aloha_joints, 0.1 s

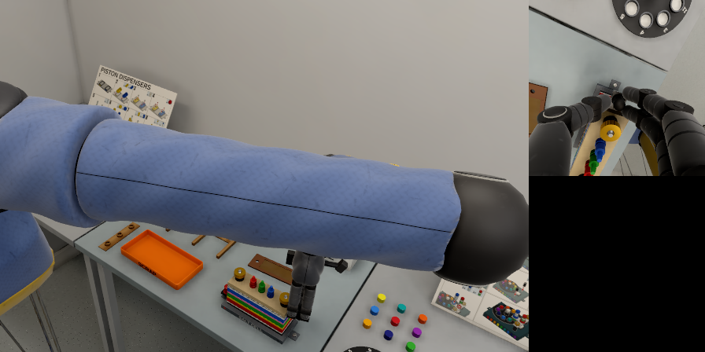R joints 96 70 -124 117 -68 -9 -65, 528 -502 109, -9 -3 -100, -94 -33 9, 15, tips 0 -19 176, 15 17 177, -15 19 178. Torso joints 908. Base. Camera -131 -750 948, 72 41 -56, 54 -84 7
[1.674, 1.228, -2.169, 2.038, -1.189, -0.153, -1.138, 0.10, 0.000, -0.019, 0.176, 0.015, 0.017, 0.177, -0.015, 0.019, 0.178, 0.908, 0.000, 0.000, 0.000]

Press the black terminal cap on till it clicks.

[1.674, 1.228, -2.169, 2.037, -1.189, -0.153, -1.139, 0.10, 0.000, -0.020, 0.176, 0.015, 0.018, 0.178, -0.015, 0.018, 0.178, 0.908, 0.000, 0.000, 0.000]
